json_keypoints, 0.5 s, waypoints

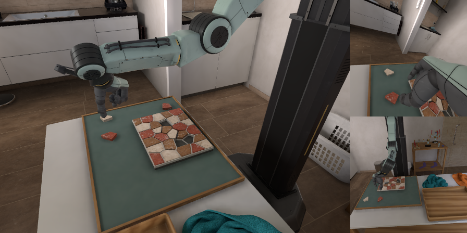R 695 -91 149, 15 -14 -98, -63 -77 1, 31, tips 20 21 149, 20 91 150, 8 53 90, -13 49 79. Base. Camera 713 590 554, -30 -77 -57, -93 37 -1
{"arm": {"points": [677.4, -74.7, 266.4, 711.3, -71.5, 148.5, 678.9, -111.2, 149.2], "thumb": [19.8, 21.4, 148.6], "index": [19.9, 90.7, 149.6], "middle": [8.2, 52.8, 89.5], "ring": [-13.5, 48.7, 79.4]}, "base": [0.0, 0.0, 0.000]}

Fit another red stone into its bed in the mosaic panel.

{"arm": {"points": [695.0, -82.6, 272.7, 731.2, -82.4, 155.4, 696.2, -120.3, 155.9], "thumb": [19.7, 21.7, 148.6], "index": [19.8, 90.9, 150.4], "middle": [8.2, 52.9, 89.7], "ring": [-13.5, 48.6, 79.1]}, "base": [0.7, 0.0, 0.000]}
